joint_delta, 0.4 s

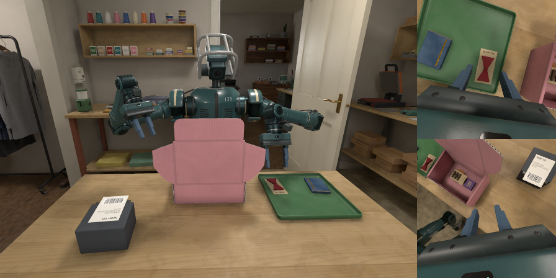R joints 66 56 -26 104 -91 103 -4, 480 -283 1057, 38 38 -84, 70 -71 -1, 36. L joints 78 50 -67 115 -115 93 61, 502 209 931, 44 2 -90, 3 -100 0, 61. Torso joints 303. Base. Camera 1244 -84 1303, -94 4 -33, 4 100 0

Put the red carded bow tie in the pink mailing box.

L475491485476469469492503 B500500500
